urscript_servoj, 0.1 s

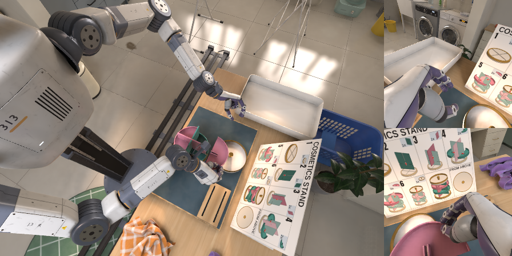R joints 37 -3 -69 74 -6 -67 123, 561 169 146, 24 59 -77, 82 -55 -16, 0, tips 15 39 124, 23 53 125, 6 54 125, -10 43 56, -22 41 51. L joints 8 70 -42 98 -7 -27 144, 544 423 162, 54 -46 -71, -65 -76 0, 32, tips 15 -23 124, 24 -70 125, 6 -70 125, -10 -41 66, -21 -39 59. Torso joints 877. Camera 550 -33 922, -20 37 -91, 90 44 -1
servoj([0.6374, -0.0604, -1.1967, 1.2960, -0.0999, -1.1716, 2.1426]) # right
rq_move(255) # right
set_thumb([0.015, 0.039, 0.124]) # right
set_index([0.023, 0.053, 0.125]) # right
set_middle([0.006, 0.054, 0.125]) # right
set_ring([-0.010, 0.043, 0.056]) # right
set_little([-0.022, 0.041, 0.051]) # right
servoj([0.1371, 1.2138, -0.7394, 1.7148, -0.1181, -0.4752, 2.5100]) # left
rq_move(170) # left
set_thumb([0.015, -0.023, 0.124]) # left
set_index([0.024, -0.070, 0.125]) # left
set_middle([0.006, -0.070, 0.125]) # left
set_ring([-0.010, -0.041, 0.066]) # left
set_little([-0.021, -0.039, 0.059]) # left
set_torso([0.877])

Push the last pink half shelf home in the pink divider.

servoj([0.6587, -0.0448, -1.2497, 1.3277, -0.0747, -1.1961, 2.1879]) # right
set_thumb([0.016, 0.047, 0.121]) # right
set_index([0.023, 0.049, 0.123]) # right
set_middle([0.006, 0.052, 0.124]) # right
set_little([-0.021, 0.042, 0.051]) # right
servoj([0.1391, 1.2148, -0.7404, 1.7150, -0.1147, -0.4748, 2.5082]) # left
rq_move(169) # left
set_ring([-0.010, -0.041, 0.065]) # left
set_little([-0.020, -0.039, 0.059]) # left
set_torso([0.876])
